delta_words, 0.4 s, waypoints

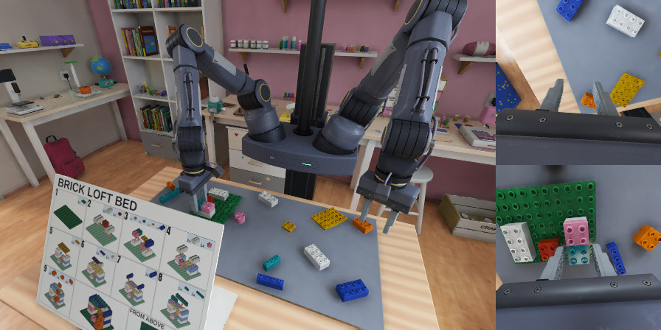R -158 505 609, 0 100 0, -39 0 -92, 42. L 310 428 440, 0 100 0, -72 0 70, 45. Base. Camera 557, 0 51 86, 100 0 0

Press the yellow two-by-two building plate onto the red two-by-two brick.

R up 14 near 1 tipaway 0 L left 12 down 4 away 7 B500500500
